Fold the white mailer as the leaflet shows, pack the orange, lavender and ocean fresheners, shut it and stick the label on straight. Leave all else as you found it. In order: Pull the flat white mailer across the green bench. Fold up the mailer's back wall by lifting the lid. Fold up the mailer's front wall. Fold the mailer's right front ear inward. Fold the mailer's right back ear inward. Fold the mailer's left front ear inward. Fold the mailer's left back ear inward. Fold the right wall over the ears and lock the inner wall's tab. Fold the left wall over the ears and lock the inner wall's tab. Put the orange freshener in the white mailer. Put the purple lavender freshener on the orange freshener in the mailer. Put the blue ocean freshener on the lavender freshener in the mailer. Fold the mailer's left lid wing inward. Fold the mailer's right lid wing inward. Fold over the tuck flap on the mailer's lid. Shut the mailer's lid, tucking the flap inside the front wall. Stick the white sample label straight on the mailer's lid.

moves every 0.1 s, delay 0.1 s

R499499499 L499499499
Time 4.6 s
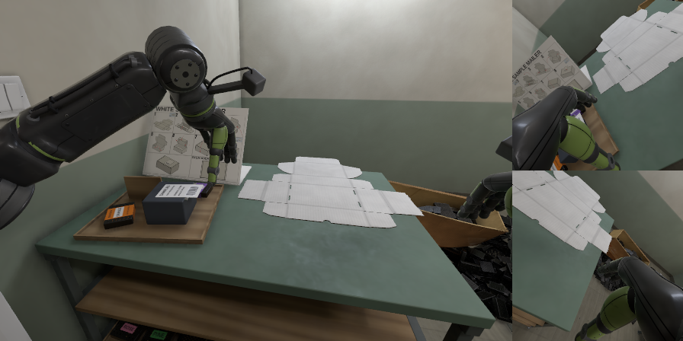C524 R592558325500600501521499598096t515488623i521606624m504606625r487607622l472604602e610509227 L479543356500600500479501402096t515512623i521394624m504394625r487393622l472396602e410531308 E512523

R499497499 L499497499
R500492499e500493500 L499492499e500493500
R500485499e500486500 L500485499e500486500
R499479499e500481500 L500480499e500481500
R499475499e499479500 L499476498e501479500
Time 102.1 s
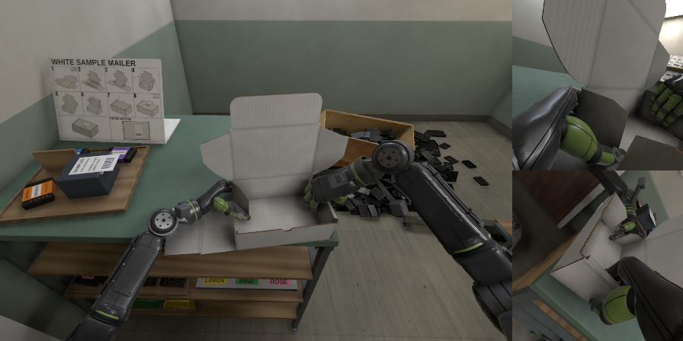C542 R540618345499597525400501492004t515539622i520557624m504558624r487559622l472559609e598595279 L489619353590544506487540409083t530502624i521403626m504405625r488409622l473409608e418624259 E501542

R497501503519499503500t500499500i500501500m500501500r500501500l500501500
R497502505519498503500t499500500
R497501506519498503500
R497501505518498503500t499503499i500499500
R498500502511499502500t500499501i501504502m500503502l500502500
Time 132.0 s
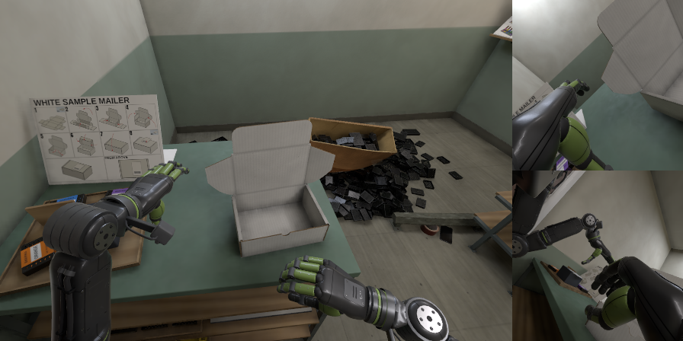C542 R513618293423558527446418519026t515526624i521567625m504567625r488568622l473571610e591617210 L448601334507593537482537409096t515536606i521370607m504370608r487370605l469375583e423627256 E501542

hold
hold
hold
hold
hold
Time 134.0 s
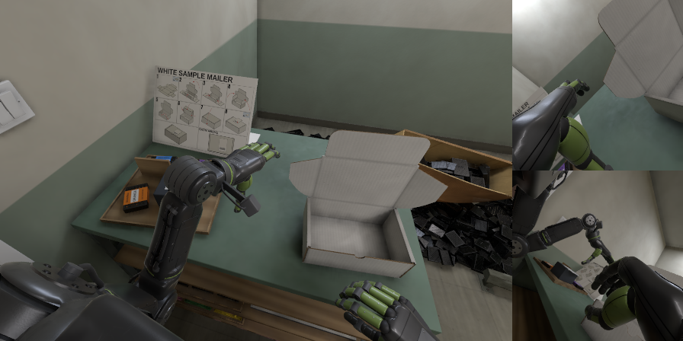C544 R539618279442558557459418540026t515526624i521567625m504567625r488568622l473571610e575616171 L498600344522593530445537425096t515536606i521370607m504370608r487370605l469375583e441626284 E526544

hold
L476502505t500498502i500502502m500503502r500503502l501501502
L452505510t500491508i500512510m500513510r500512510l503509510
L444507511t500488510
L444507511499498500500t500490508i500512509m500512509r500512509l502510510e467497482
L446506511497491502500t500493505i500511507m500510507r500506504l500510508e478496489
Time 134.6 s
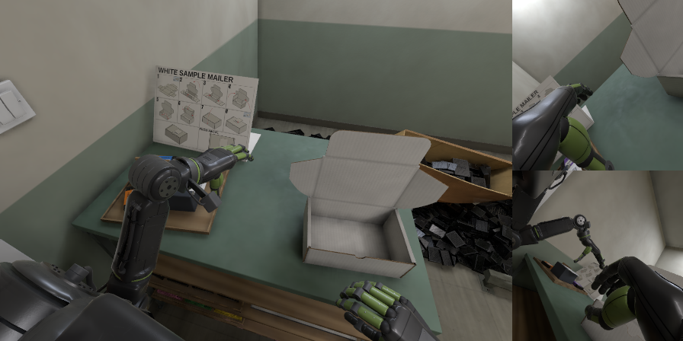C544 R539618279442558557459418540026t515526624i521567625m504567625r488568622l473571610e575616171 L478602348522593530445537425096t515527614i521381616m504381617r487380614l472383592e429625279 E526544

L447506512494483504500t500495502i500505503m500505503r500506503l500505504e484495497
L448506512492480505500t500496502i500505503m500504503r500505503l500504503e486494502
L448505512492479505500t500496502m500502501e487493505
L447506512491478505500t500497502i499500500m500501500e487493507
L447506512491479505500t500497500i500505502m500504500e487492508
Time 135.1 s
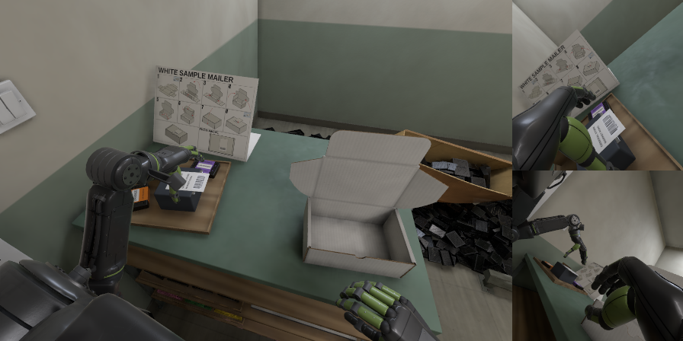C544 R539618279442558557459418540026t515526624i521567625m504567625r488568622l473571610e575616171 L448606355507597523471524407096t515519619i521389621m504389623r487389619l472391599e419623277 E526544

L447506512492479505500t500504498i500501501m500501500
L448505512492480505500t500498501i500499500m500499500
L447506513492479506500t500488504i500503501m500501501
L447506513492479506500t500497502i500499500m500499500
L448505512493480505500
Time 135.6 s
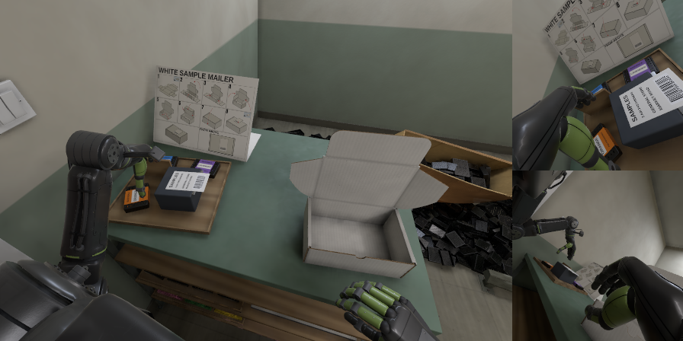C544 R539618279442558557459418540026t515526624i521567625m504567625r488568622l473571610e575616171 L418610361492599506508507401096t515512622i521392622m504391623r487389619l472391599e412618282 E526544

L451505511493481505500i500498499
L470503507496488504500
L492500502499496502500
L501498500
hold
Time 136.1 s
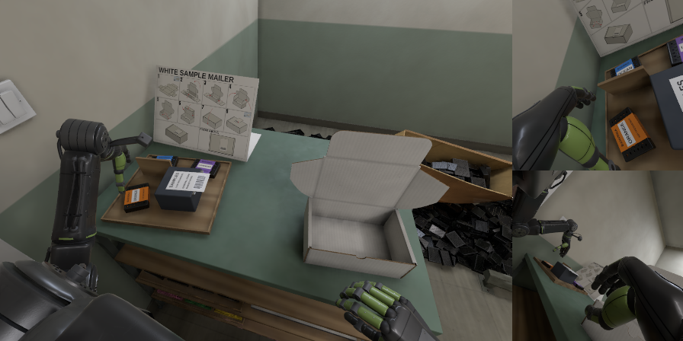C544 R539618279442558557459418540026t515526624i521567625m504567625r488568622l473571610e575616170 L401612364487599496530500405096t515516621i521390622m504389623r487389619l472391599e407613286 E526544

L502501500t500503498i500497498m500497498r500497498l500498498
L502514499
L502526497
L503532496m500499500
L503532497
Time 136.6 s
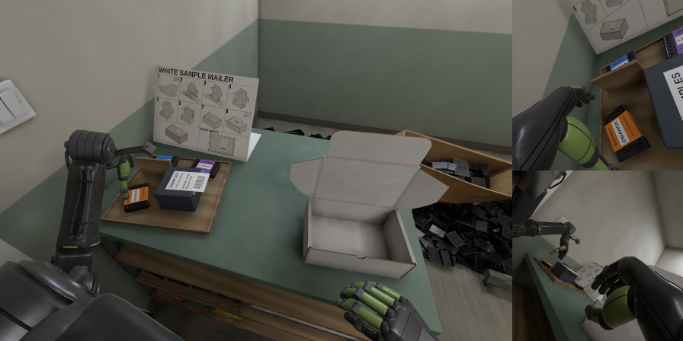C544 R539618279442558557459418540026t515526624i521567625m504567625r488568622l473571610e575616171 L402620364487599496530500405096t515519619i521387620m504387621r487386617l472389597e409615283 E526544

L502532498
L502530499
L501524500
L501516500
L501507499
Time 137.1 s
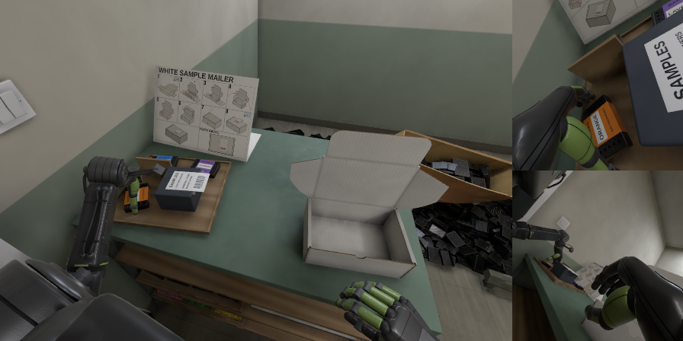C544 R539618279442558557459418540026t515526624i521567625m504567625r488568622l473571610e575616171 L402636363487599496530500405096t515519619i521387620m504386621r487386617l472389597e413620274 E526544

hold
hold
L500499500500501500500t500496503i500504503m500506504r500505503l500506505
Lt500489505i500510505m500512504r500511504l500511507
Lt500488505i500511505m500513503r500511504l500510507
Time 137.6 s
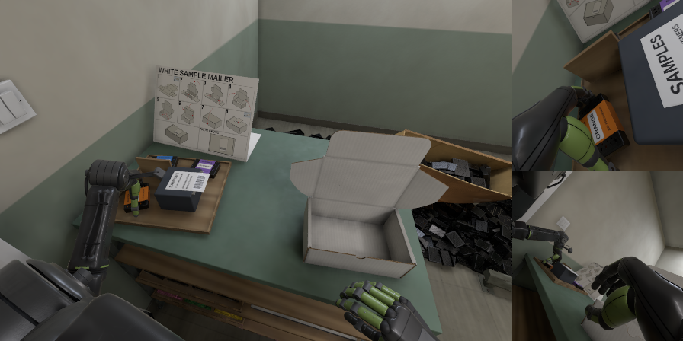C544 R539618279442558557459418540026t515526624i521567625m504567625r488568622l473571610e575616171 L402637363487599496529500404096t515518621i521389621m504389623r487388619l472392600e413621273 E526544

Lt500487503i500512503m500512501r500510502l500508505
Lt500491501i500497499m500512500r500514501
Lt500497501i500499500m500503500r500504500l500502501
Lt499488503i500503501m500503500r500501500
Lt499477504i500511503m500504500r501501500
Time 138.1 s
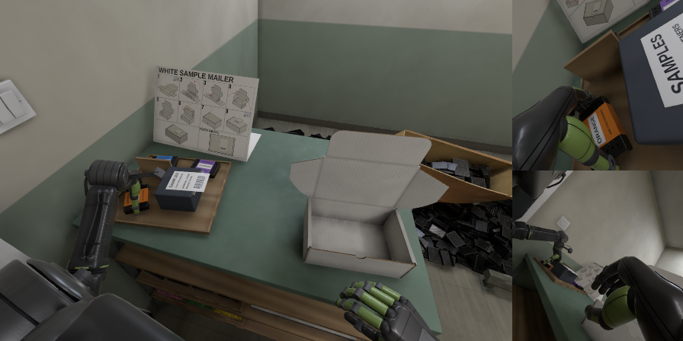C544 R539618279442558557459418540026t515526624i521567625m504567625r488568622l473571610e575616171 L402637363487599496529500404096t516511623i521395624m504401625r487401621l472403606e413621273 E526544

Lt499476504m500506501
L501499500t499474503i500511503m500511500l500502501
Lt499476503i499512503m500512500r500505501
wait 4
L501500501
hold
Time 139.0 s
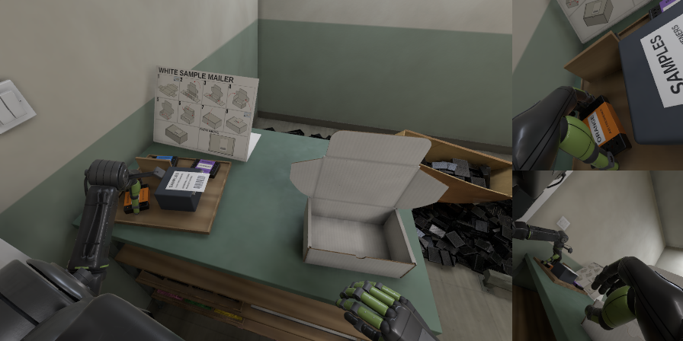C544 R539618279442558557459418540026t515526624i521567625m504567625r488568622l473571610e575616171 L402637363487599496529500404094t515508624i521397625m504400625r487400621l472405607e413621273 E526544

hold
hold
L500490500
L499478500
L499462500
L501451500
